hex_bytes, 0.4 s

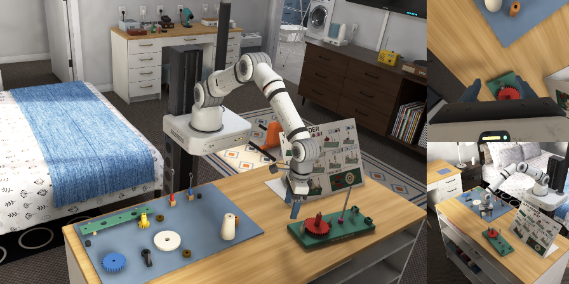R 326 809 1087, -4 100 0, -5 0 100, 77. Base. Camera 1811, 4 47 88, 100 -8 0

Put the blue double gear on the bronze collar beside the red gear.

CD66D77EA82387C560286800800800
